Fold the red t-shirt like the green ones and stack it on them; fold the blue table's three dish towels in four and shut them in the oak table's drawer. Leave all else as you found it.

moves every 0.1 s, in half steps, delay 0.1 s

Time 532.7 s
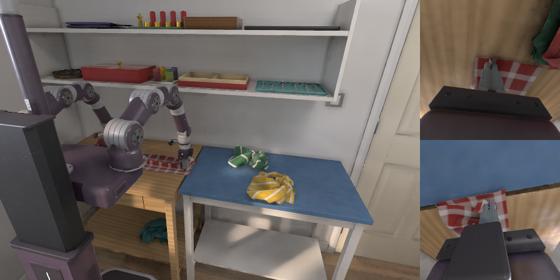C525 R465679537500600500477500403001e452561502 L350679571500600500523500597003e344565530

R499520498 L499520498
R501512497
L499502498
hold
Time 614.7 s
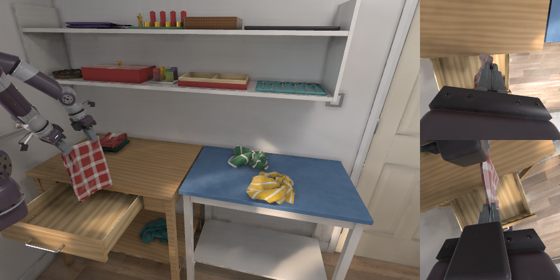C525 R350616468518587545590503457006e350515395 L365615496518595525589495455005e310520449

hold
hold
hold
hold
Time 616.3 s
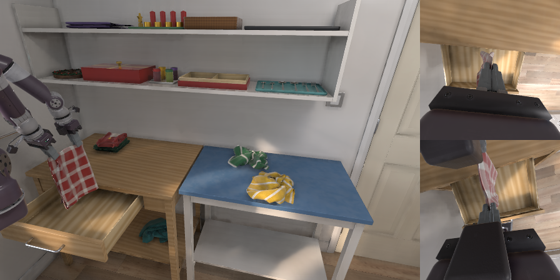C525 R334624467509593535595502470005e343515406 L343623497511597520595496469005e302518451

R462528500489488502500 L454528503493490504500
R465528501489488502500 L457528503495490503500
R466530503490490504500 L460530504495490503500
R467532504494494502500 L464532504497492502500
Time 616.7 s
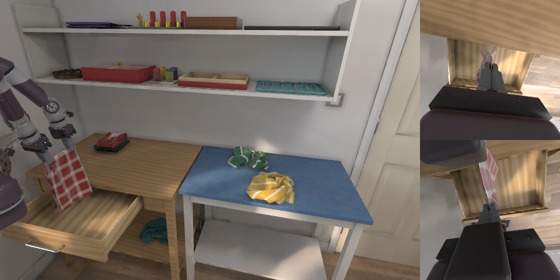C525 R325630468505596528597502478005e338518414 L333629498507598516597497477005e301520455

R467536507 L465534505
R468538506 L465538505
R470540505 L470542505
R476542503 L478542502
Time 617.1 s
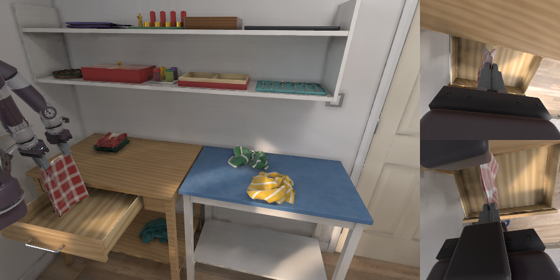C525 R318638469504597525598501480005e333524420 L325637500506599514598497480005e300523459

R485540502498500501500 L487540501
R499540498 L497540499
R510540496 L508540495500502500500
R516538492 L516538492
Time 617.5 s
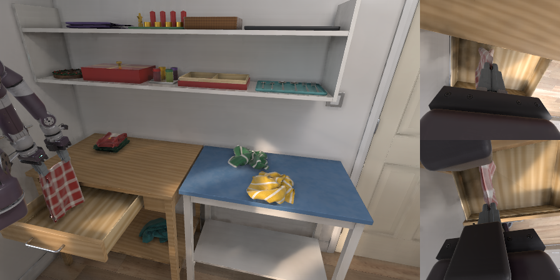C525 R315647470504597524598501480005e329531424 L322646501506599514598497480005e301529464

R521536492 L521536492500500500500
R525534491498500501500 L525534491
R528534492 L527534490
R532534491 L530534491
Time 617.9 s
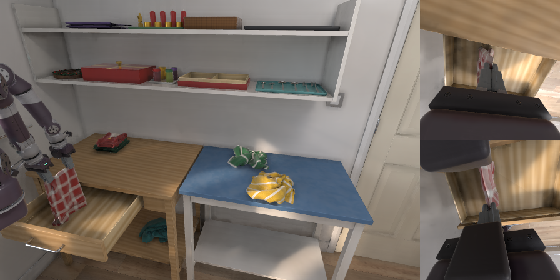C525 R319656469503597523598502480005e331537427 L327655499505599514598497480005e306536467

R534532490 L536532489
R537532488 L537532488
R539530487 L539532487
R542530488 L541532486
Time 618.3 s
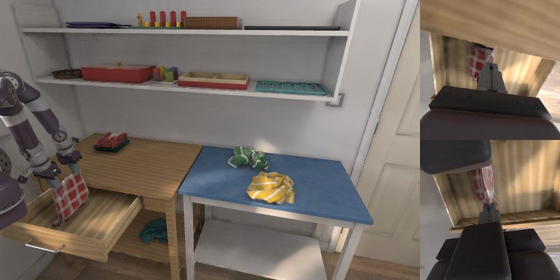C525 R326664467503597523598502480005e335544427 L334663498505599514598497480005e312543467

R543530489 L542530488
R542532488 L540530489
R540532489 L540530489
R540532489 L539532487
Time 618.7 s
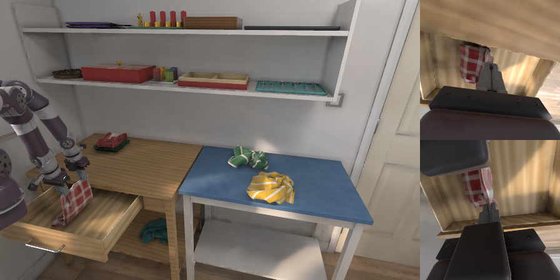C525 R334670465503597523598502480005e341550426 L342669496505599514598497480005e318551466

R539532487499500498500 L539532487
R540532489 L540532489
R540534489 L540532489
R542534488 L539534487
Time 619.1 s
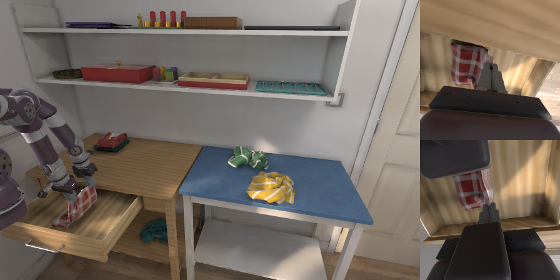C525 R344679463503597522598502480005e347557425 L352677494505599514598497480005e324560465

R542532488 L539534487
R542532488 L542532488
R542532488 L540532489500500500500
R542530488499500498500 L542530488
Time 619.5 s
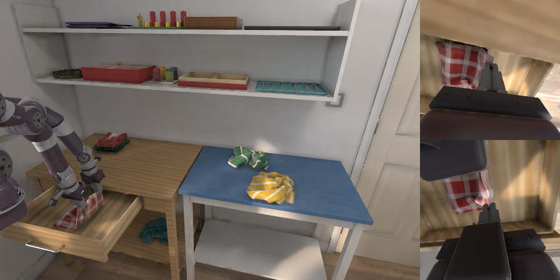C525 R353686461503598522598502480005e353565423 L361685491505599513598498480005e329569463

R540528489 L540528489
R540528489 L540528489
R543528489 L539528487
R543526489 L539526487
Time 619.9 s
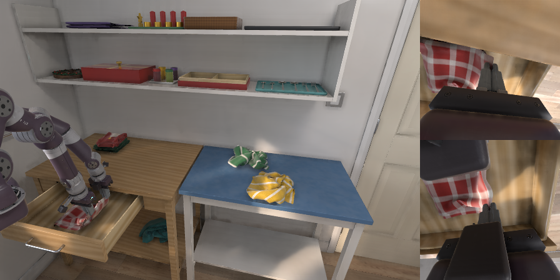C525 R361692459503598521598502480005e359571422 L369691489505599513598498480005e334579460

R542526488499500498500 L540526489
R540524489 L540524489
R540524489 L540524489
R540522489 L540524489
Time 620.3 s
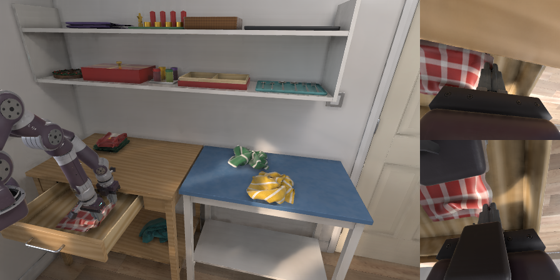C525 R372699456503598521598502480005e365577422 L379698487505599513598498480005e337589457

R539520490 L537522491
R525512494 L522512493
hold
hold
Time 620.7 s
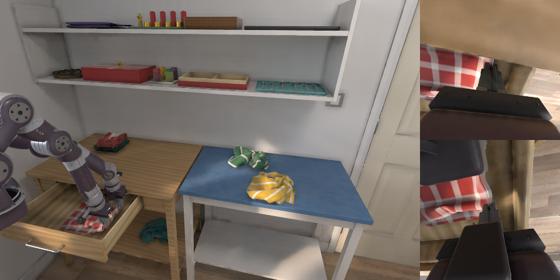C525 R379704455502598521598502480005e370581421 L387703485505599513598498480005e338600454

hold
hold
hold
hold
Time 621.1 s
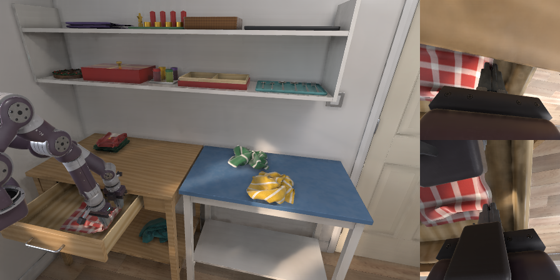C525 R379704455503598521598501480005e370581421 L387703485505599513598498480005e338600454

hold
L497496499
R501502497 L500502500500500500496
R503510498500498500509 L502510499
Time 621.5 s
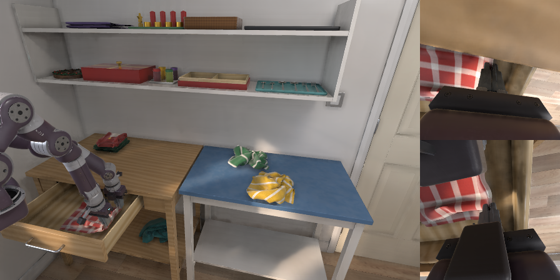C525 R379704455503598521598501480005e370581421 L387703485505599513598497480005e338599454

R505512497500500500515 L503512498500500500509
R508506497500500500506 L507506496
R511500498 L510500496500500500509
R510498496500500500510 L508498495
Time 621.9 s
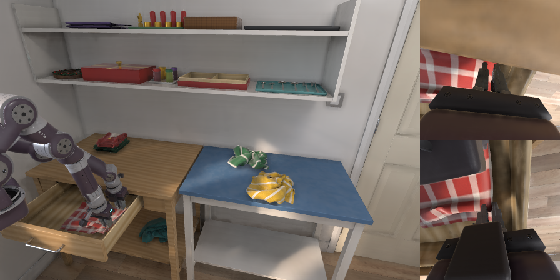C525 R381706454502598521598502480012e372583421 L388705485505599513598498480013e337604453

R508498495499500498518 L507498496502500499509
R507498496 L508498497
R503488498 L503488498
R497470499 L499470498
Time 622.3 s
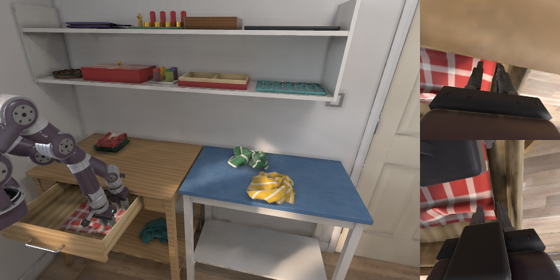C525 R383706453503598520598501480031e373583421 L390705484505599513598498480031e337607452

R496450500500500500503 L496450500
R494436499 L493434500
R494432499 L496428500498500501503
R493436500500500500500 L497434502
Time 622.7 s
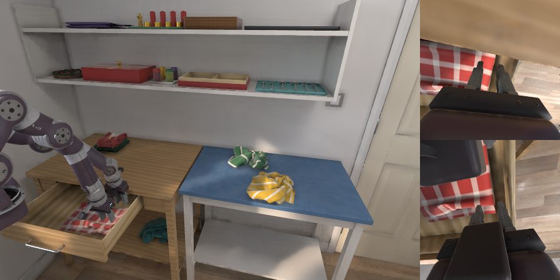C525 R383695454503598521598501480034e373574421 L390694484506599514598497480031e340594453

R495440503 L496438505500500500500
R498442504502500499500 L497438507
R498442504502500499503 L499440510
R496440505 L499440513
